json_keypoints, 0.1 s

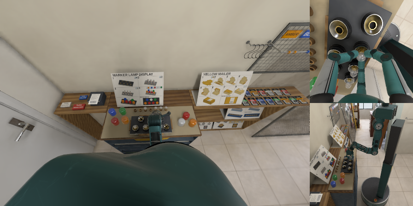R 367 151 81, 0 0 -100, -95 -31 0, 18, tips 0 -18 151, 14 8 151, -16 9 151. Base. Head 25 55. Camera 95 31 801, 51 25 -82, 43 -90 0
{"arm": {"points": [366.4, 150.6, 200.7, 384.9, 156.5, 80.7, 348.5, 144.6, 80.7], "thumb": [0.0, -17.5, 151.0], "index": [14.4, 8.3, 151.3], "middle": [-15.8, 9.1, 151.3]}, "base": [0.0, 0.0, 0.000], "head": [0.445, 0.965]}

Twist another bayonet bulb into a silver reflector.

{"arm": {"points": [366.7, 149.2, 195.9, 378.5, 152.8, 75.9, 355.7, 145.4, 75.8], "thumb": [0.0, 0.8, 141.0], "index": [-9.2, -5.7, 135.2], "middle": [8.2, -4.3, 135.8]}, "head": [0.443, 0.965]}
